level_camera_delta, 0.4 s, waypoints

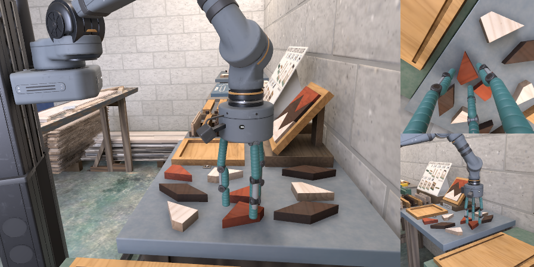R 78 303 538, 0 100 0, -96 0 27, 62. Base. Camera 338, -1 28 96, 100 4 0

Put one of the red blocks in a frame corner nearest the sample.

R500506500500500499500 B500500500
